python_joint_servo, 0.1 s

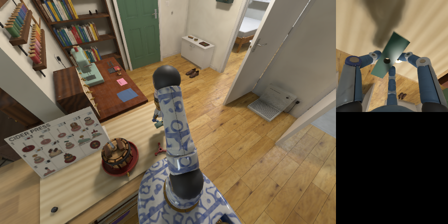R joints 19 45 -1 102 2 32 -21, 505 -163 102, 1 0 -100, 100 0 1, 39, tips 0 -35 147, 21 12 146, -20 12 146. Torso joints 595. Base. Camera 5 108 856, 55 -36 -75, -55 -83 0
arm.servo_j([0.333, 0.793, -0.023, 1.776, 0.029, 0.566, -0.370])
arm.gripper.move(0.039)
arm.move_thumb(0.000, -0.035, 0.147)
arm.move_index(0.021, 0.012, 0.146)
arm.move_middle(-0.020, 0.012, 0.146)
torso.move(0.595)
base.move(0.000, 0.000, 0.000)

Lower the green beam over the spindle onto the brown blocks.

arm.servo_j([0.231, 0.677, -0.031, 1.848, 0.034, 0.615, -0.279])
arm.gripper.move(0.024)
arm.move_thumb(0.000, -0.023, 0.143)
arm.move_index(0.020, 0.005, 0.144)
arm.move_middle(-0.020, 0.004, 0.144)
